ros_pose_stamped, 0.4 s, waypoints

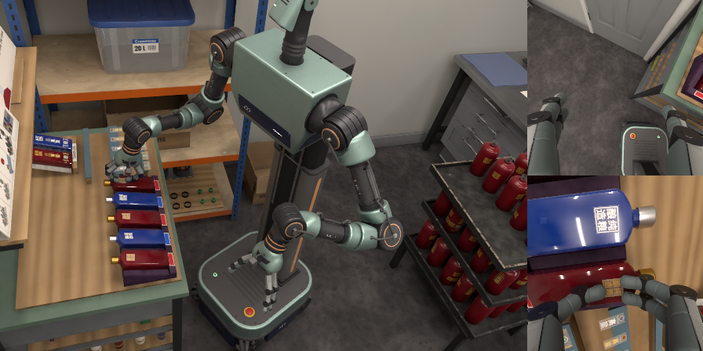R 436 -335 85, 25 -13 -96, 83 -48 29, 17, tips 0 -20 129, 12 14 131, -12 15 131. L 421 310 212, 43 0 -90, 0 -100 0, 126, tips 0 75 145, 12 -74 147, -12 -74 147. Base. Camera 961 737 1331, -54 -45 -71, -73 67 13
right_pose: {position: {x: 0.4358, y: -0.3352, z: 0.0852}, orientation: {x: 0.857, y: 0.495, z: 0.078, w: 0.122}}
right_gripper: {position: 0.0172}
right_thumb: {thumb_x: 0.0000, thumb_y: -0.0197, thumb_z: 0.1291}
right_index: {index_x: 0.0115, index_y: 0.0140, index_z: 0.1308}
right_middle: {middle_x: -0.0115, middle_y: 0.0153, middle_z: 0.1309}
left_pose: {position: {x: 0.4212, y: 0.3104, z: 0.2121}, orientation: {x: 0.975, y: 0.001, z: 0.222, w: 0.001}}
left_gripper: {position: 0.1261}
left_thumb: {thumb_x: 0.0000, thumb_y: 0.0751, thumb_z: 0.1454}
left_index: {index_x: 0.0115, index_y: -0.0741, index_z: 0.1465}
left_middle: {middle_x: -0.0115, middle_y: -0.0741, middle_z: 0.1465}
base: {forward: 0.0000, left: 0.0000, turn_left: 0.000}

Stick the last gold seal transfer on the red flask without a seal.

right_pose: {position: {x: 0.4357, y: -0.3342, z: 0.0855}, orientation: {x: 0.854, y: 0.493, z: 0.090, w: 0.139}}
right_gripper: {position: 0.0245}
right_thumb: {thumb_x: 0.0000, thumb_y: -0.0207, thumb_z: 0.1291}
right_index: {index_x: 0.0115, index_y: 0.0200, index_z: 0.1308}
right_middle: {middle_x: -0.0115, middle_y: 0.0203, middle_z: 0.1309}
left_pose: {position: {x: 0.4212, y: 0.3107, z: 0.2119}, orientation: {x: 0.976, y: 0.001, z: 0.220, w: -0.002}}
base: {forward: 0.0001, left: -0.0001, turn_left: 0.000}
